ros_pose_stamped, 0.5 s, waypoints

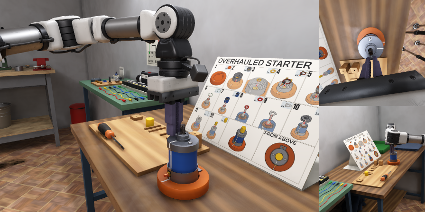R 617 -292 122, 0 0 -100, -99 15 0, 8. Camera 241 -568 298, 74 63 -25, 64 -77 -2
pose: {position: {x: 0.6173, y: -0.2918, z: 0.1222}, orientation: {x: 0.652, y: -0.758, z: 0.000, w: 0.002}}
gripper: {position: 0.0077}

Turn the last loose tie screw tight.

pose: {position: {x: 0.6158, y: -0.2919, z: 0.1223}, orientation: {x: 0.748, y: -0.664, z: 0.001, w: 0.002}}
gripper: {position: 0.0000}
